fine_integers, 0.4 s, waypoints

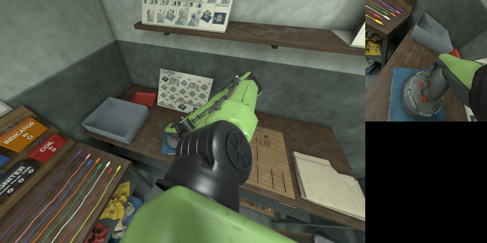R 301 -406 91, -3 -2 -100, 99 -13 -3, 4, tips 18 33 107, 18 61 108, 6 43 74, -10 40 66. Base. Head -66 52. Camera 81 -69 767, 25 -56 -79, -91 -41 0
30052,-40569,9116,-23576,-20706,567,435,1756,3292,10655,1832,6126,10787,635,4328,7423,-981,3999,6611,0,0,0,-11527,9089

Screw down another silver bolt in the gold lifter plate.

30049,-40532,9175,-20805,-23328,1301,444,1798,3301,10638,1824,6159,10833,607,4384,7370,-979,3999,6621,0,4,1,-11523,9089
